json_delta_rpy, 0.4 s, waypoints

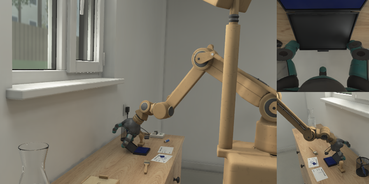R 289 709 73, 0 62 -79, -87 39 31, 112, tips 0 -72 120, 63 36 120, -48 27 123. Camera -1168 256 463, 96 25 -9, 25 -97 4

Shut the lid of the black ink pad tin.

{"arm": {"position": {"x": 0.0, "y": 0.0, "z": -0.2}, "rotation": {"roll": -0.1, "pitch": 0.0, "yaw": 0.0}, "grip": 0.72, "thumb": {"thumb_x": 0.0, "thumb_y": 3.0, "thumb_z": 3.0}, "index": {"index_x": -3.0, "index_y": -2.0, "index_z": 2.0}, "middle": {"middle_x": 7.2, "middle_y": -4.1, "middle_z": 0.0}}}
